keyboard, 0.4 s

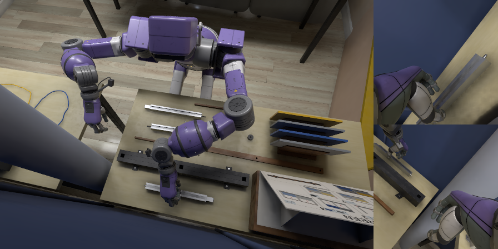R -380 795 372, 0 100 0, -6 0 -100, 24, tips 15 27 124, 23 66 125, 6 67 125, -10 40 66. L -75 870 105, 37 93 -8, 21 0 98, 42, tips 15 -19 124, 23 -75 125, 6 -75 125, -10 -40 66. Base. Camera 1657, -4 91 42, 100 4 0

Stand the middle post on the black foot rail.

L> f17
